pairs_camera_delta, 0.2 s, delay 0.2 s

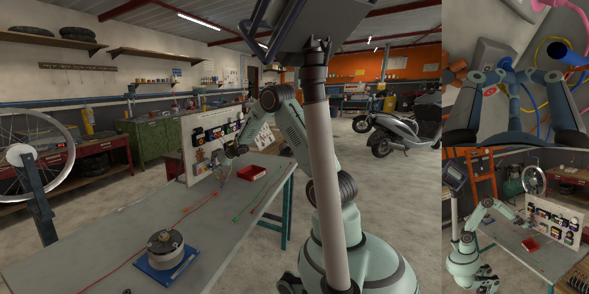R -44 120 1205, -60 52 61, 56 81 -14, 0, tips 0 -6 133, 7 3 135, -7 2 134. Base. Camera 1333, -5 -96 -28

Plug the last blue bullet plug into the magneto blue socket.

position x=+8 y=-1 z=-6 grip=+24 thumb thumb_x=+0 thumb_y=-14 thumb_z=+0 index index_x=+10 index_y=+8 index_z=-2 middle middle_x=-12 middle_y=+9 middle_z=-1 | base forward=+0 left=+0 turn_left=+0.0
